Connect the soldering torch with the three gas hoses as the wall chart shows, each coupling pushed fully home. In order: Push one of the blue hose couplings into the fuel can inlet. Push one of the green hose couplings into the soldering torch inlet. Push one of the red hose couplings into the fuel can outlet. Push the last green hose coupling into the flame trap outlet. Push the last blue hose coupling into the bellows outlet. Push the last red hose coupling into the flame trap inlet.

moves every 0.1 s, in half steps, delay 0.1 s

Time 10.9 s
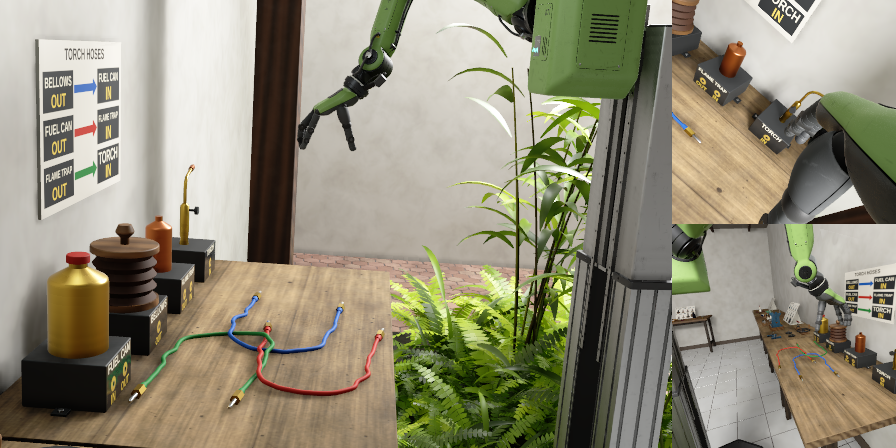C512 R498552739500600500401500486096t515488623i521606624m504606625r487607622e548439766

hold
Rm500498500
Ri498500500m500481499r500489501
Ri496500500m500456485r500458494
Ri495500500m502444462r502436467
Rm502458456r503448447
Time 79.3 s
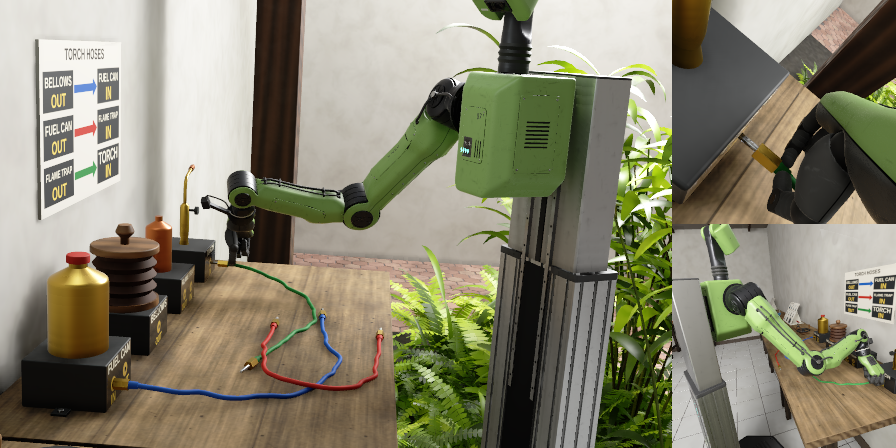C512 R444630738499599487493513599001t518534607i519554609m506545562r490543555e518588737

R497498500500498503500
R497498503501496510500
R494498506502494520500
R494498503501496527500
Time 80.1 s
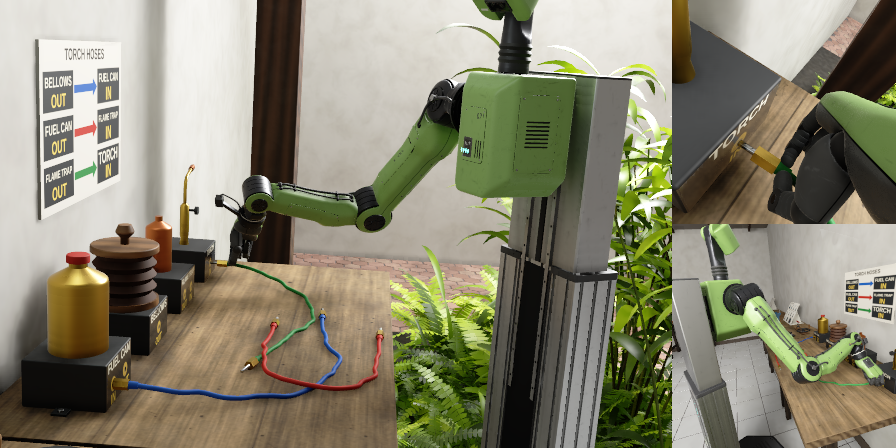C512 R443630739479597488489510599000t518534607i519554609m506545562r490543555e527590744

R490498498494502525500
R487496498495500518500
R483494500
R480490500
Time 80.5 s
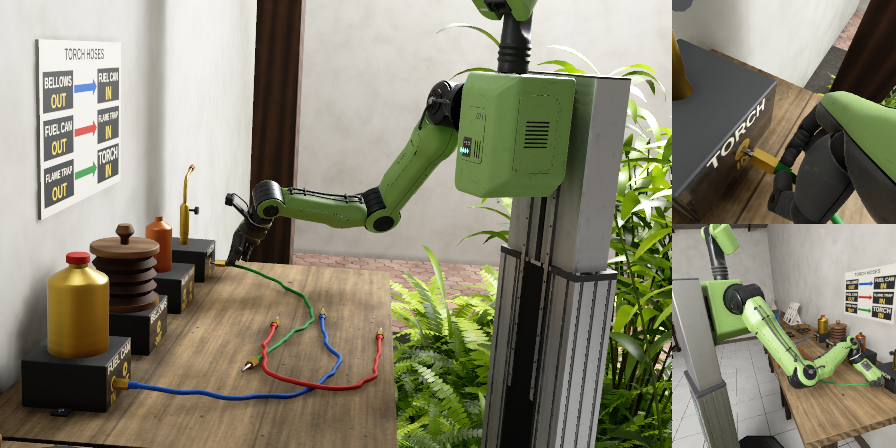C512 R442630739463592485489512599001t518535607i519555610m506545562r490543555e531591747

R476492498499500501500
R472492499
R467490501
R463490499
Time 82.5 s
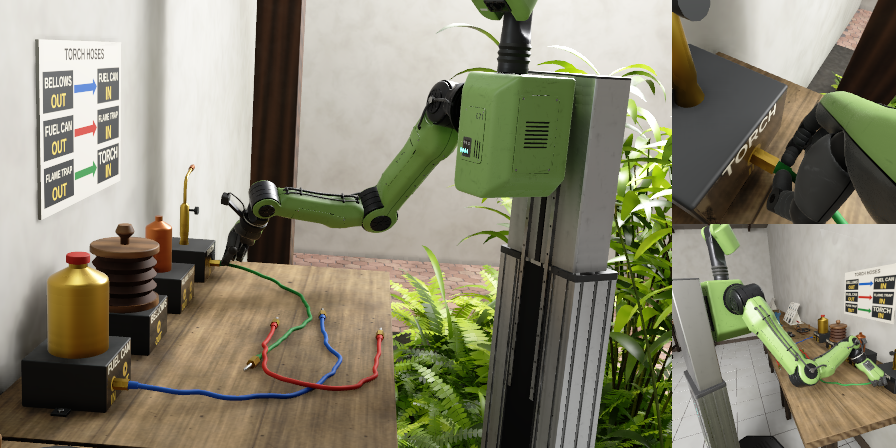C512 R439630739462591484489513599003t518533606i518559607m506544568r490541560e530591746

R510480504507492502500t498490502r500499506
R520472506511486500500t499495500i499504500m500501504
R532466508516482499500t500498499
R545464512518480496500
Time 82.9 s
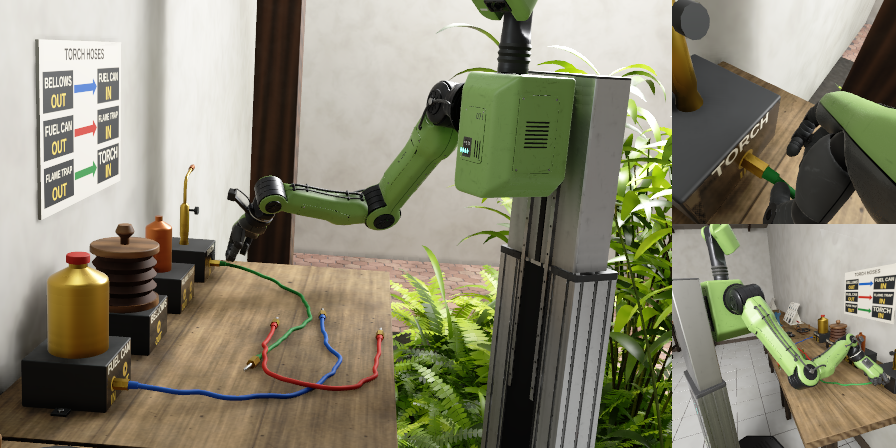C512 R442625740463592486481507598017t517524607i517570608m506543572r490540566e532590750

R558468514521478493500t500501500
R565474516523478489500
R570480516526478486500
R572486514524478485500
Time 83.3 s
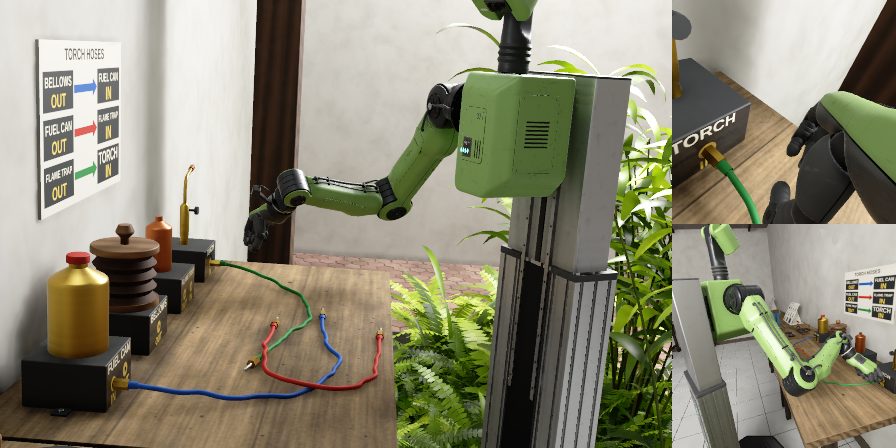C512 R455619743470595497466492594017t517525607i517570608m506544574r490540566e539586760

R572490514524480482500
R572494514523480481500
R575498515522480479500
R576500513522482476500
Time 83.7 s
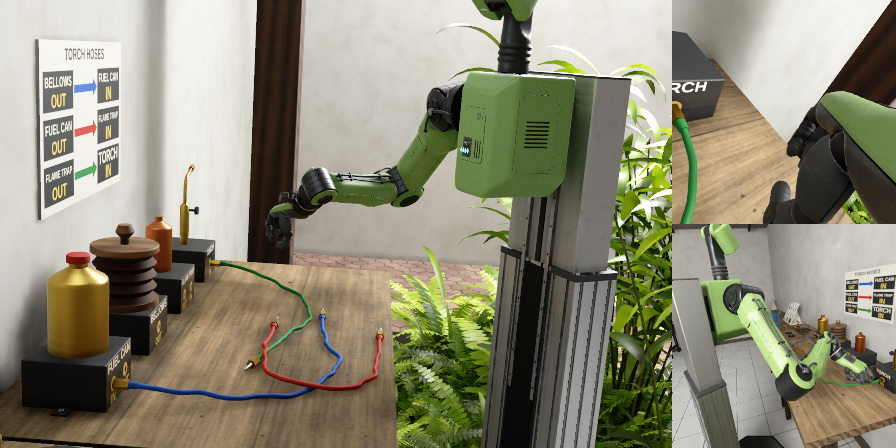C512 R471617747482598510450482585017t517525607i517570608m506544574r490540566e546579771

R577502515522482476500
R577504515519482476500
R577506515518484475500
R575506515516484474500
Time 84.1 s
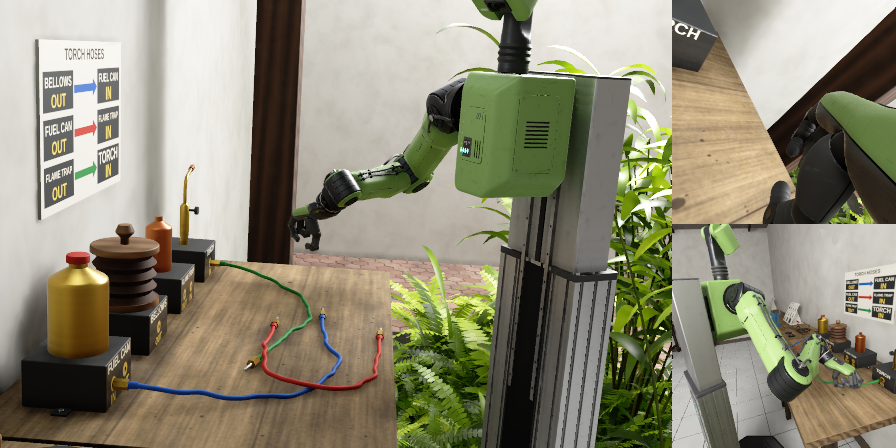C512 R488617751496597523436480574017t517525607i517570608m506544574r490540566e552571779

R570506513515486475500
R561506511512490478500
R546504508509492483500
R525504503504496490500
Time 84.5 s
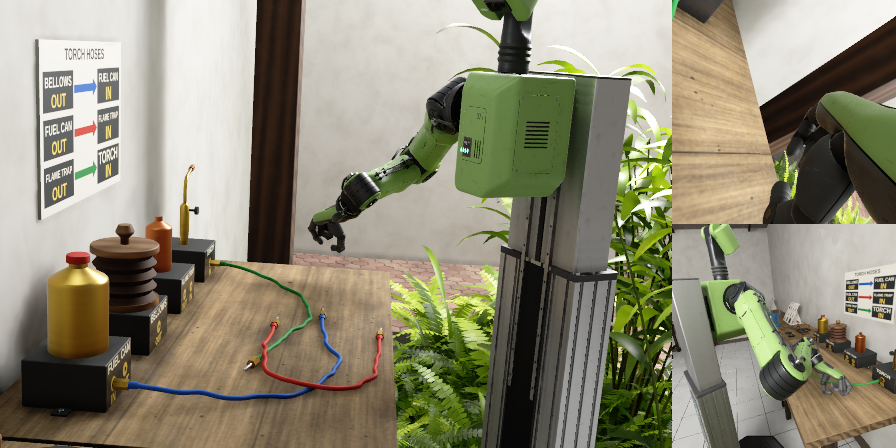C512 R503618754509594533426484565017t517525607i517570608m506544574r490540566e557565783

R508502500
hold
hold
hold
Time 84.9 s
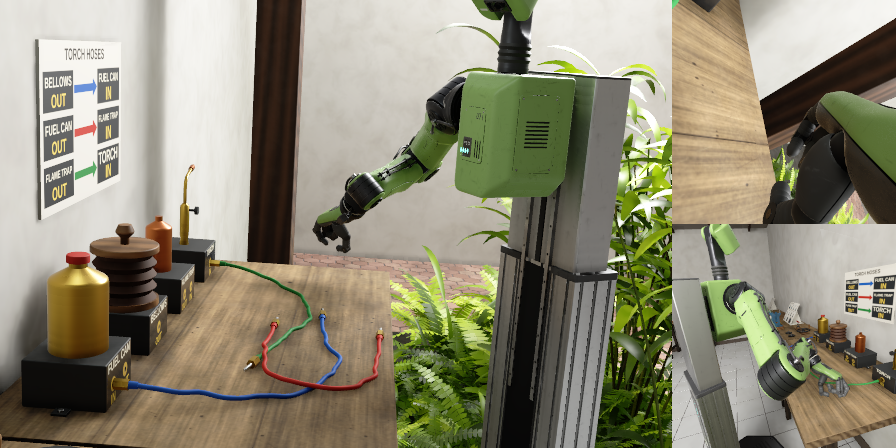C512 R505618755512593535425486564017t517525607i517570608m506544574r490540566e558564784

B499500500
B491500500
B476500500
B461500500
B451500500
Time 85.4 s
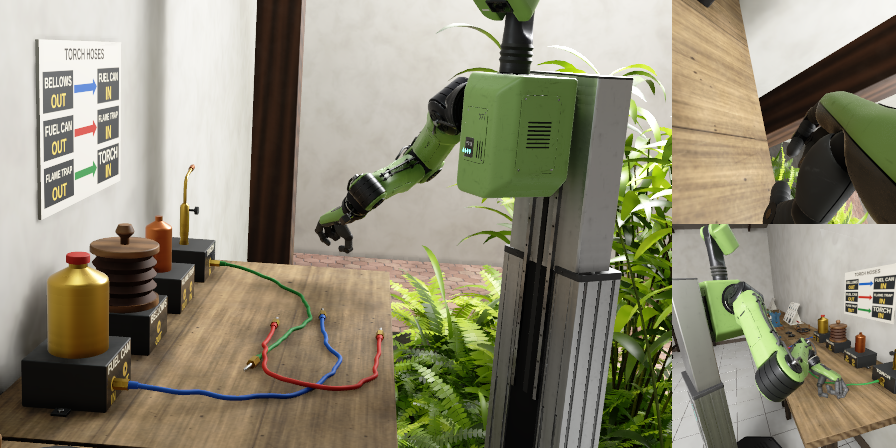C512 R508619756512593535425486564017t517525607i517570608m506544574r490540566e562565785

B448500500
B453500500
B464500500
B480500500
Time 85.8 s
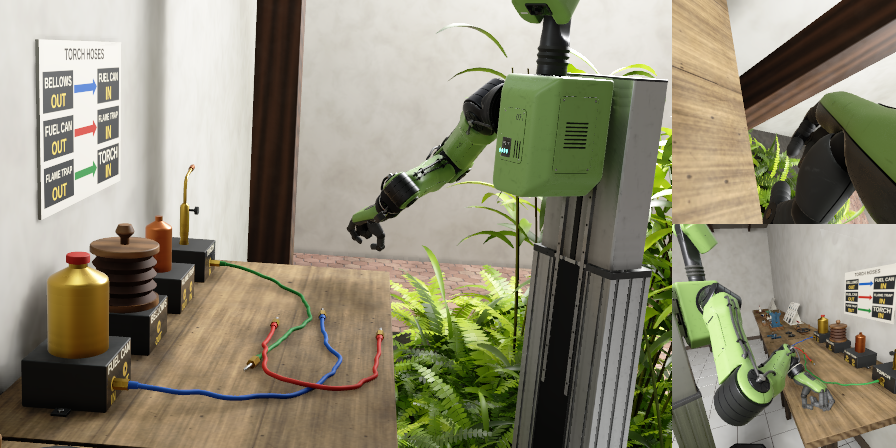C512 R529618765511593534425485564017t517525607i517570608m506544574r490540566e581564794

B494500503
B501500510
B501500521
R499500499 B501500531
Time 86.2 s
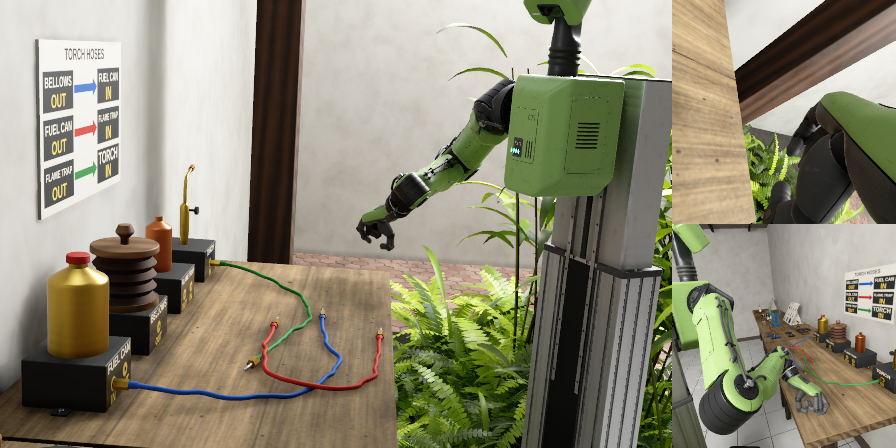C512 R532618766511593535424486563017t517525607i517570608m506544574r490540566e585564795

B500500541
B500500550
B500500558
B500500565
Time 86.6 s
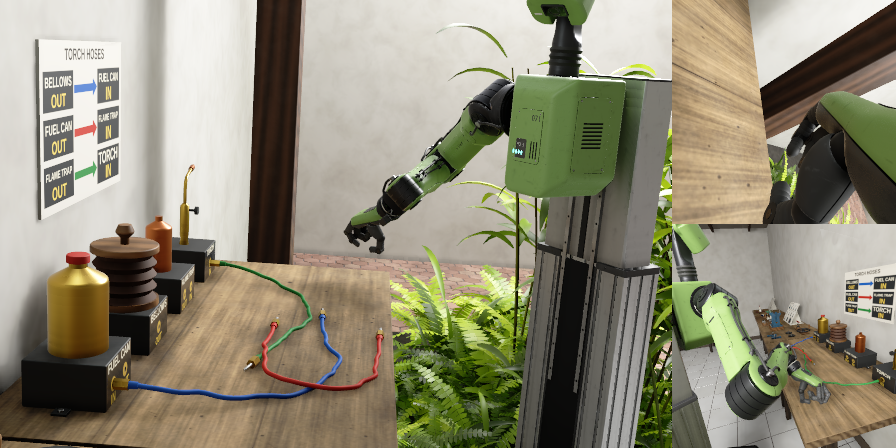C512 R522619752506593536416486553017t517525607i517570608m506544574r490540566e568565787

R499498499500498500500 B500500571
B500500575
B500500578
R501500499 B500500581
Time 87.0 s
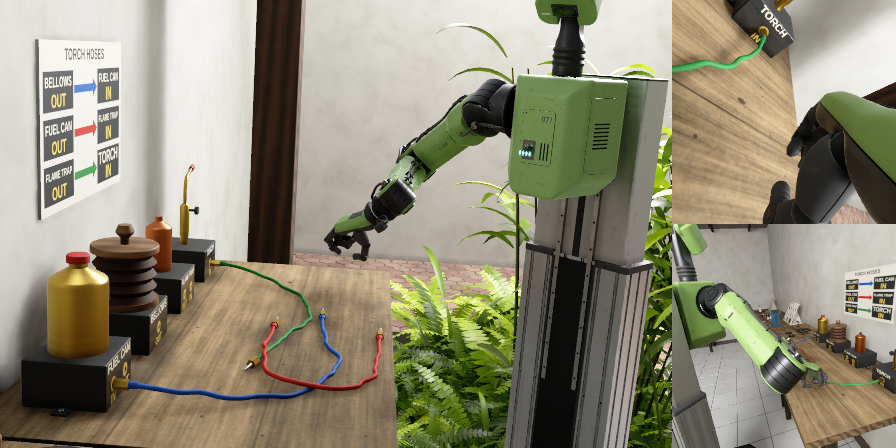C512 R512618731499593536408486535017t517525607i517570608m506544574r490540566e553564776

R501500499 B500500582
B500500581
B500500579
B500500576
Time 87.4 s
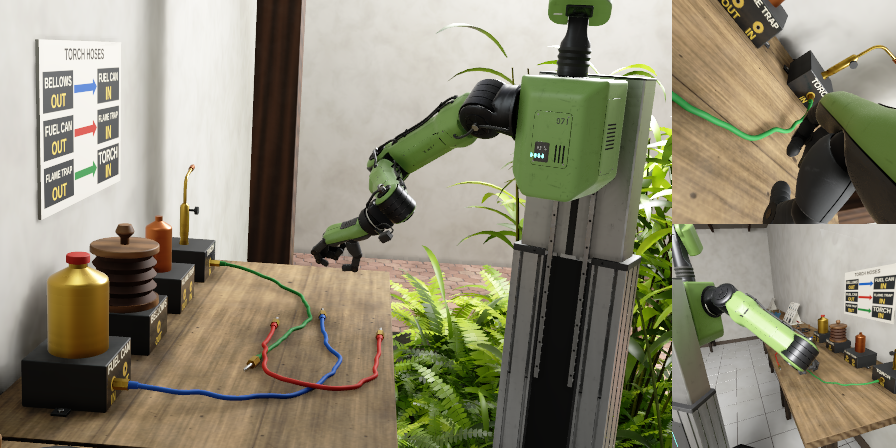C512 R506618702491593535402486512017t517525607i517570608m506544574r490540566e535565756

B500500571
B500500564
B500500557
B500500550
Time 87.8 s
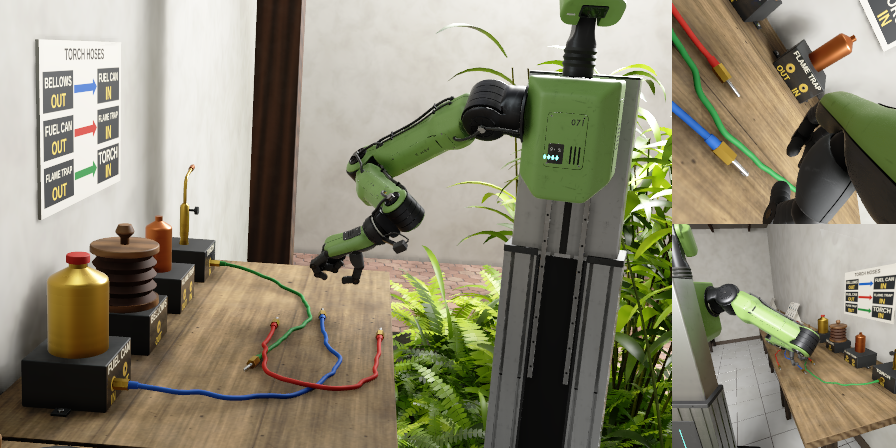C512 R506618676484593532401486491017t517525607i517570608m506544574r490540566e523565735

B500500541
B500500532
R500500503 B500500521
B500500511
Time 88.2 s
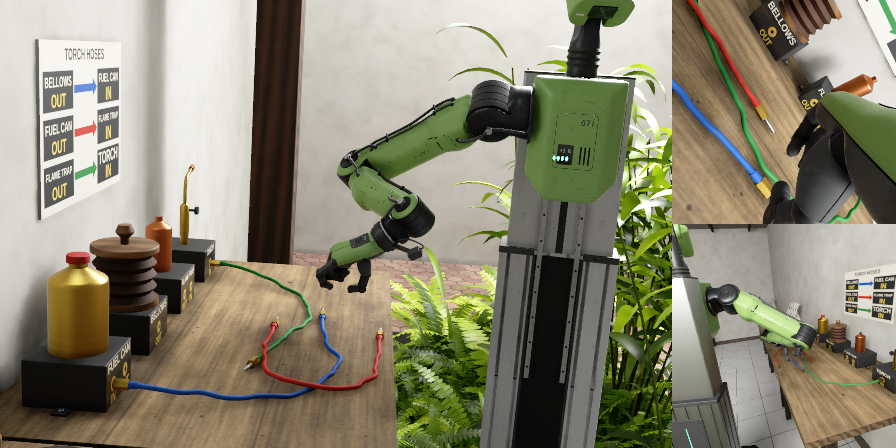C512 R509618660479593530404486478017t517525607i517570608m506544574r490540566e517564719

R500500503500502500500 B503500500
B511500491
B522500482
B533499475
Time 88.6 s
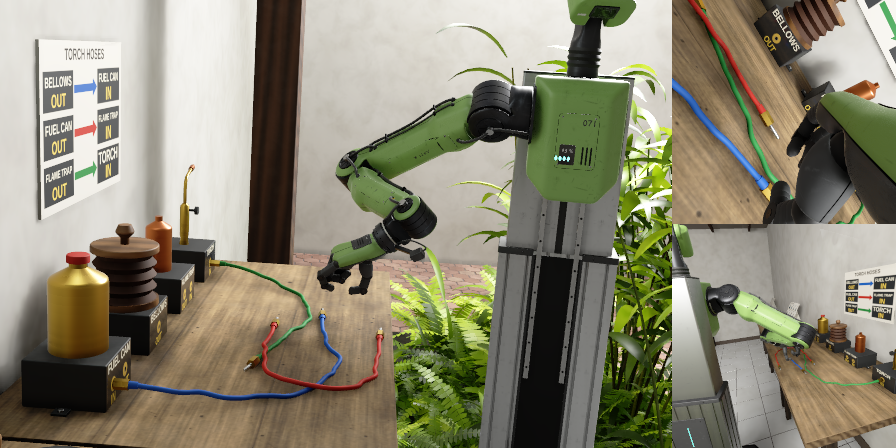C512 R509618659479593530403485478017t517525607i517570608m506544574r490540566e517565718

B543499467
B552498461
B558498456
R500502500 B563497453
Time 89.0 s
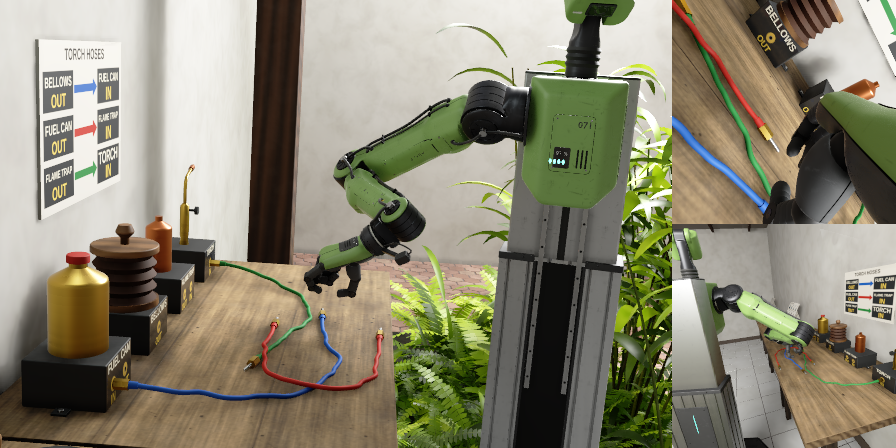C512 R502618653482593532402485487017t517525607i517570608m506544574r490540566e516564711

B567497451
B568497450
B567497451
B564497452
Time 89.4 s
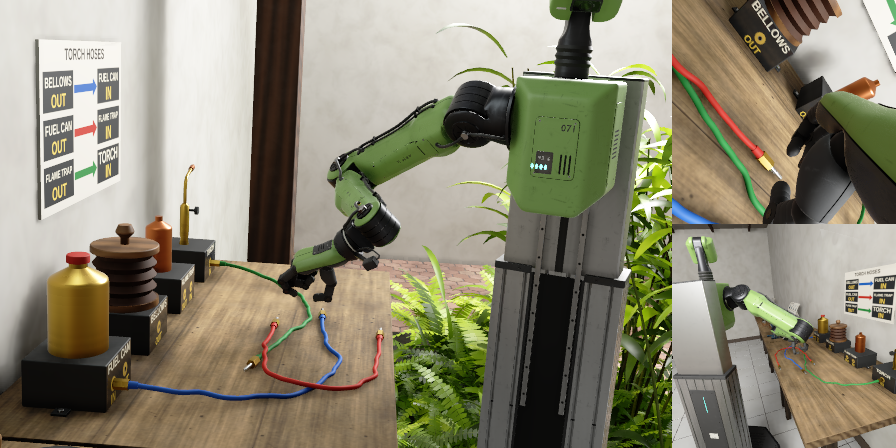C512 R490619644487593534401486502017t517525607i517570608m506544574r490540566e512564701

B560497456
B553498461
B545498468
B535499474
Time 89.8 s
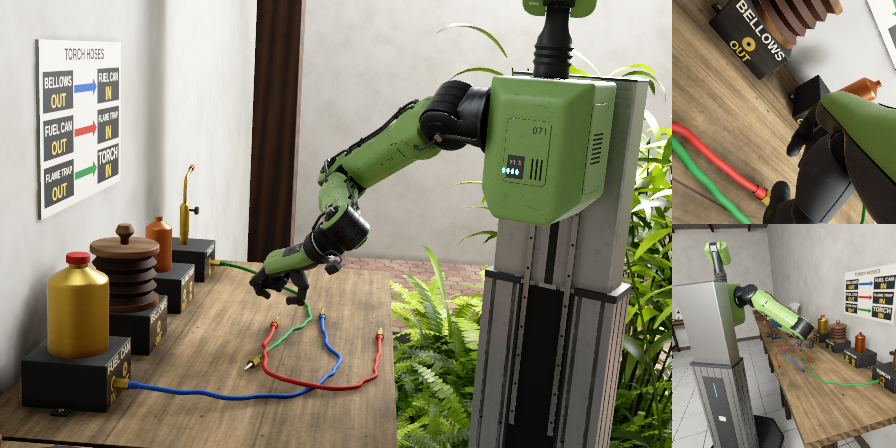C512 R477619639492593536402486515017t517525607i517570608m506544574r490540566e507564691

R501498501 B525499482
B514499490
R501498501
hold
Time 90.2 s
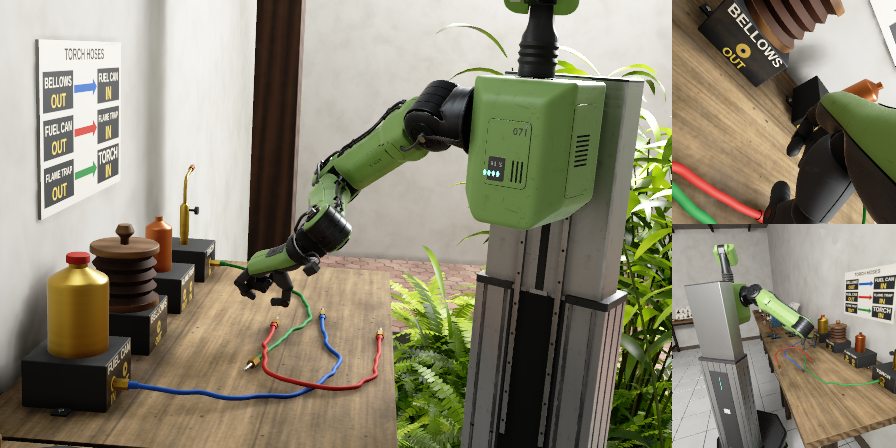C512 R471619636494593536403486521017t517525607i517570608m506544574r490540566e505565687

hold
hold
hold
hold
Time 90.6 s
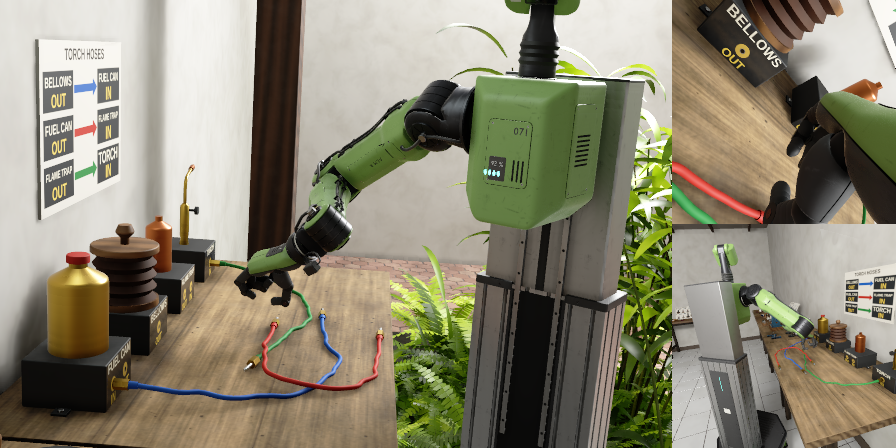C512 R472618636494593536403486521017t517525607i517570608m506544574r490540566e505565687

hold
R508498506504496499500
R514498512509490495500
R522496518513486493500
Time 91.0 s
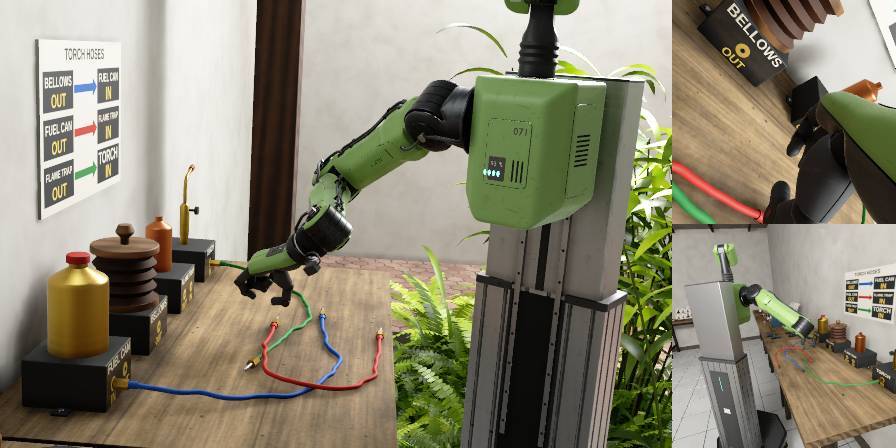C512 R472618637494593537403486520017t517525607i517570608m506544574r490540566e505564687

R528496520516484490500
R533500529519484488500
R536508535519486485500
R540512536517490483500
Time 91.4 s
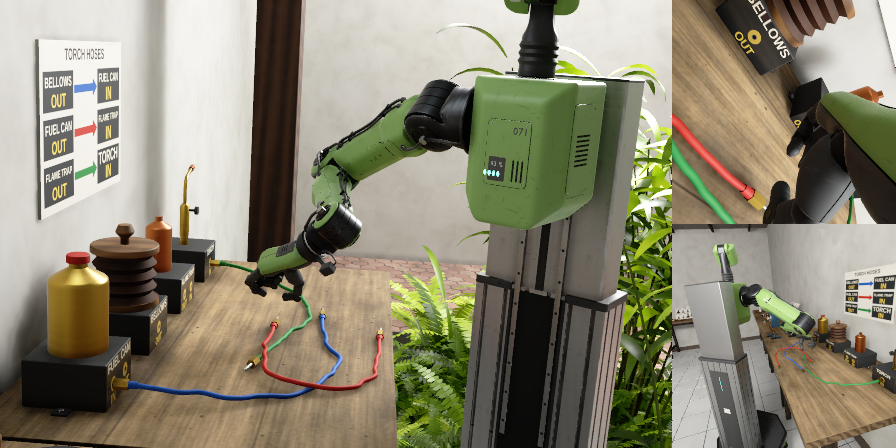C512 R478618642496589546401491507017t517525607i517570608m506544574r490540566e504559690

R542516532513496485500
R532518522506504489500
R520516509499508496500
R508510500
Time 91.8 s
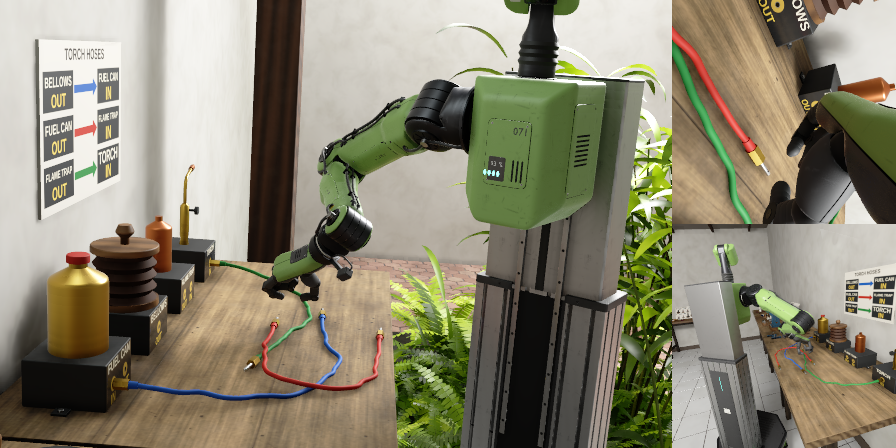C512 R486621649503584554400501504017t517525607i517570608m506544574r490540566e508557693

R503504500499502499500
hold
R500500500500502500500
hold
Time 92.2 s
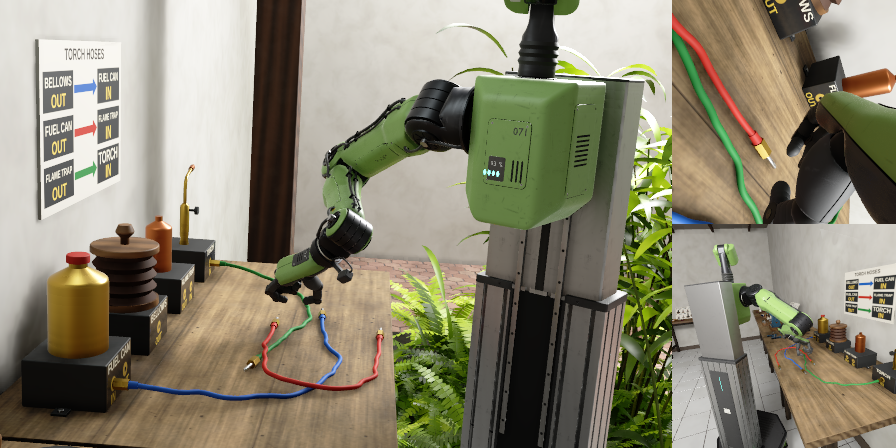C512 R487622649505585553400502506017t517525607i517570608m506544574r490540566e509558694

hold
R487508498
R472520499500498503500
R462532498497498503500
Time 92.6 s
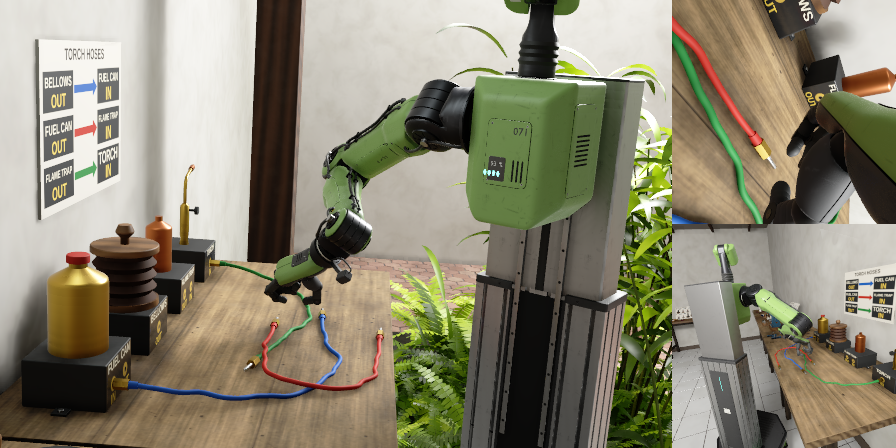C512 R486623649505585553400502507017t517525607i517570608m506544574r490540566e510559693

R458540496496500501500
R465544495494502500500
R476544498493502498500
R489536500493502498500
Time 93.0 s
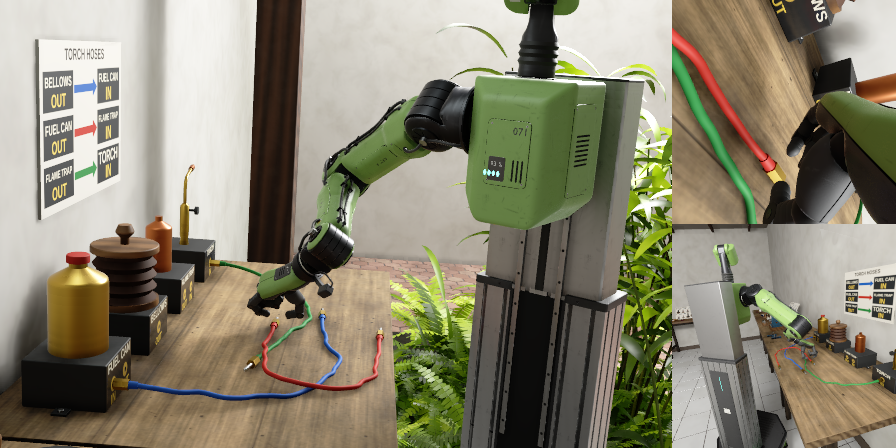C512 R478631649505586551400502507017t517525607i517570608m506544574r490540566e510563692

R496524498494500497500
R499512499
Rt501500500
Ri500499501
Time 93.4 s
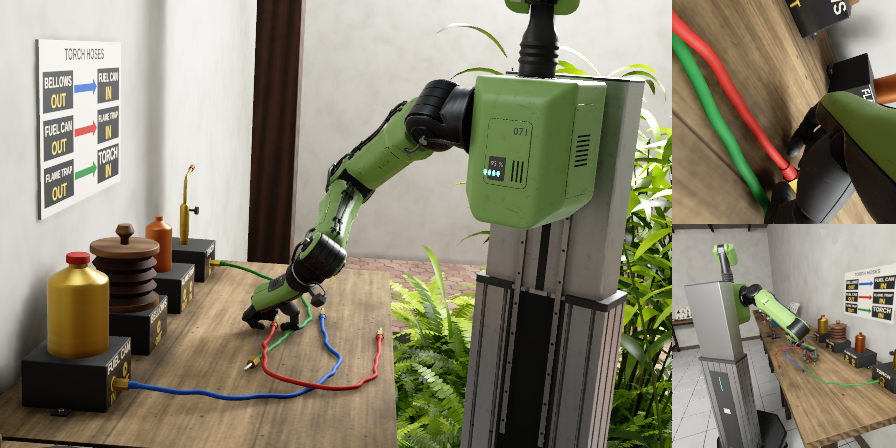C512 R477636648507588548400504507017t516525606i517570607m506544574r490540566e512565691

R499502501500500500500
Rt502499500
Rt502503500i500496501
Rt502504501
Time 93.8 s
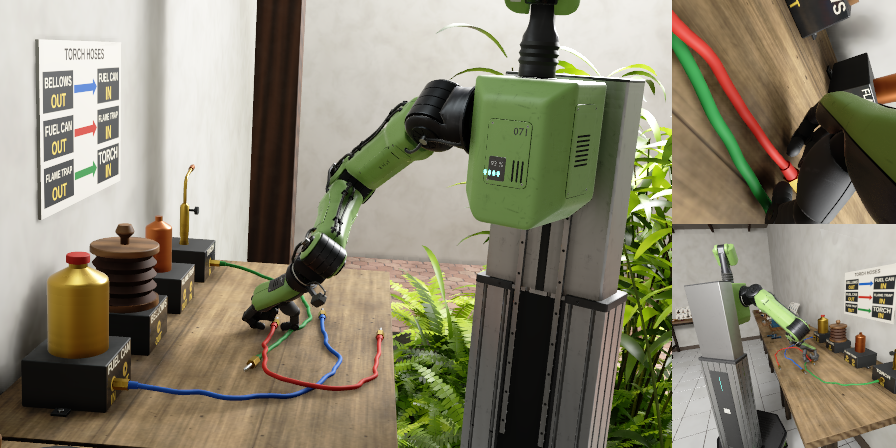C512 R476636648507588548400503508016t515525606i517570607m506544574r490540566e512565691

Ri500496501
Rt502504500i500495500
R497504503
Ri500495500
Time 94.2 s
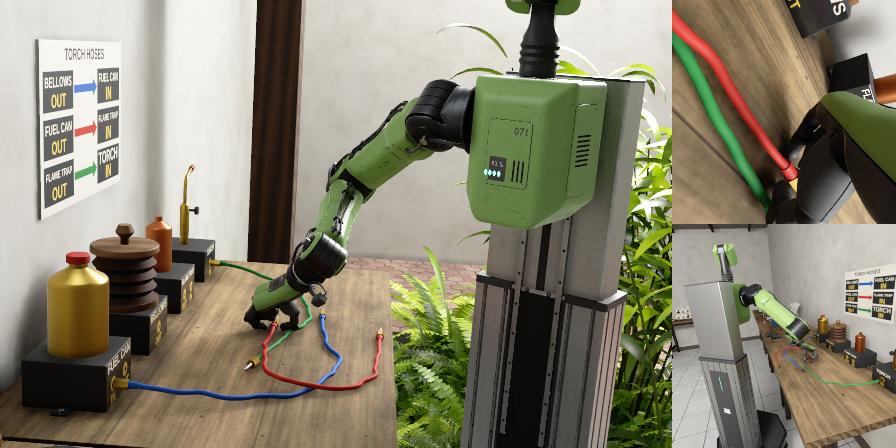C512 R477636648507588548400503507013t515527607i517565607m506544574r490540566e512565691

Rt502499500i501496501
Rt502499499i500496501
Ri500496501
Ri500496501
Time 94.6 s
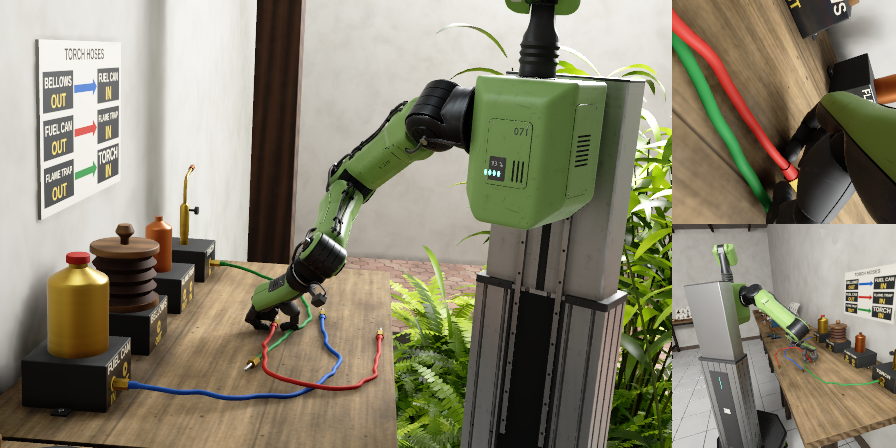C512 R477636648507588547400503507012t515526606i518562607m506544574r490540566e513565691

Rt502500500i500496501
Ri500496501
Ri500496500
Ri500496501
Ri500496501
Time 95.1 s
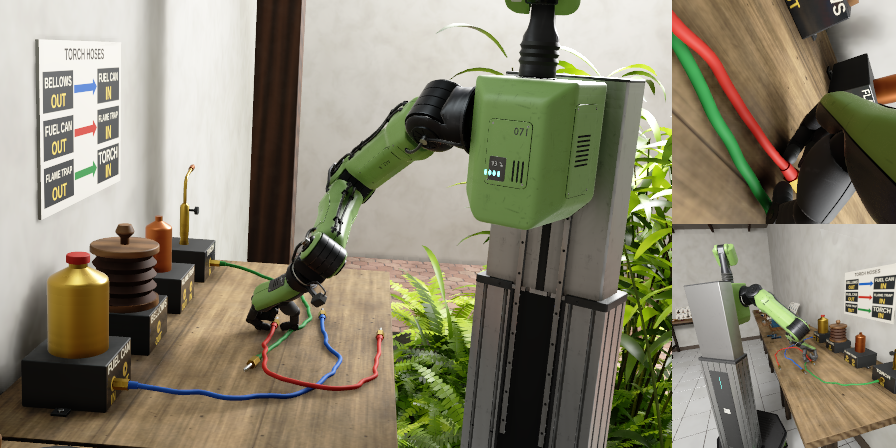C512 R476636648506588547400503507010t515526606i518558607m506544574r490540566e512565691

Ri500496501
Ri500496500
Ri500495500
hold
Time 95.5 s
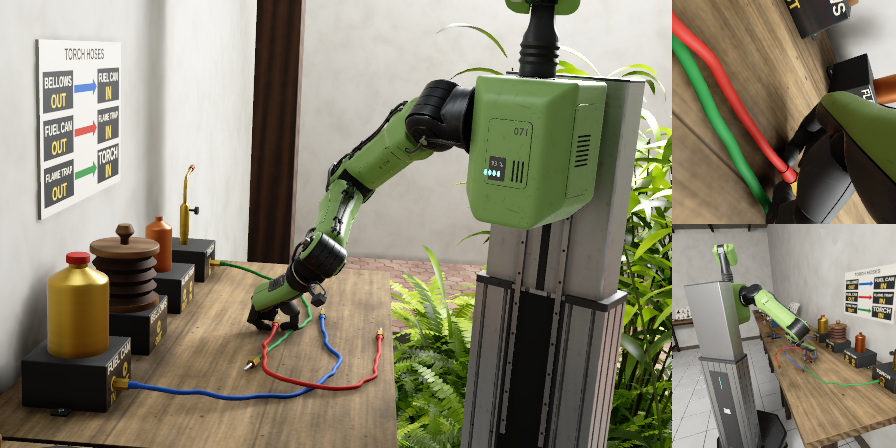C512 R476636648506588547400503507009t515526606i519556607m506544574r490540566e512565691

Ri500496500
Ri500496500
hold
Ri500496500
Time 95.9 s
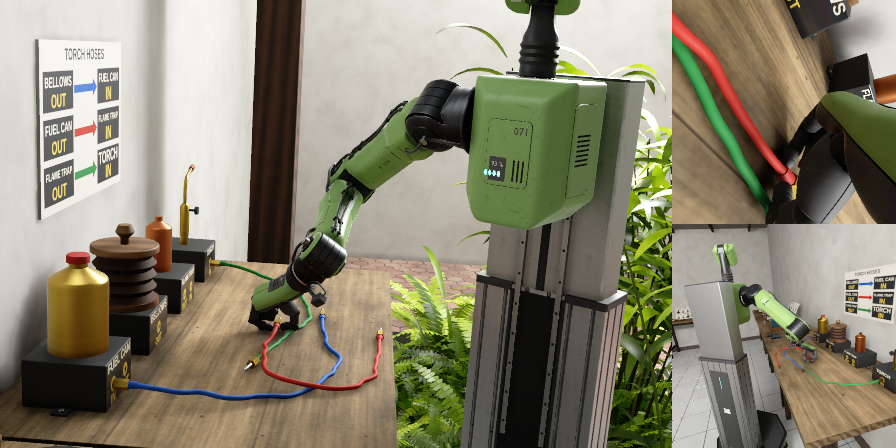C512 R476636648506588547400503507007t515526606i519552607m506544574r490540566e512565691

hold
Ri500496500
Rt502503499i500498499
Rt503509497i502494496m500500497r500500498
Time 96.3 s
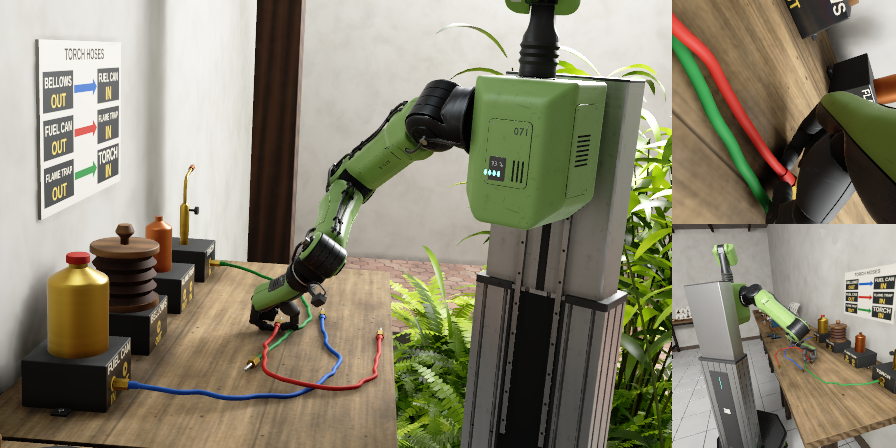C512 R476636648506588547400503507006t515526606i519550607m506544574r490540566e512565691

Rt503514495i502489493r500500497
Rt503514494i501489493m500500497
Rt503513494i500489494m500500497r500500497
Rt502513493i501486492m500500497r500500497
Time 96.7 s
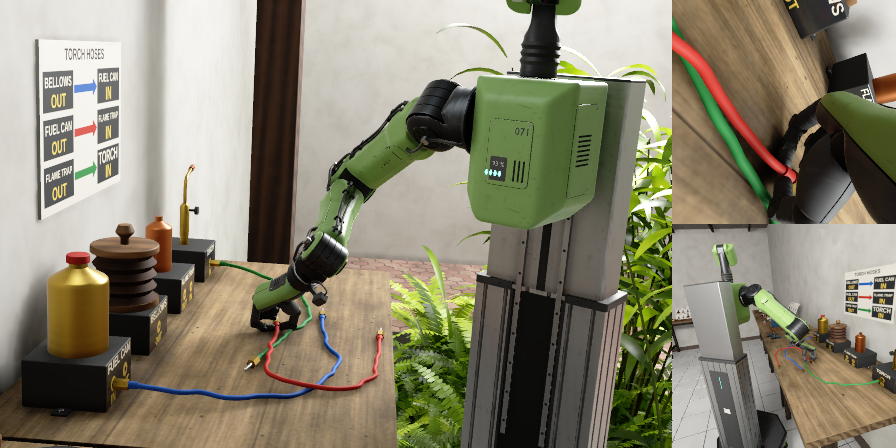C512 R477636648506588547400503507001t516531607i521551607m506544571r490540563e512565692

Rt502513492m500500497
Ri503484490m500500497r500500497
hold
Ri503484490m500500497r500501497
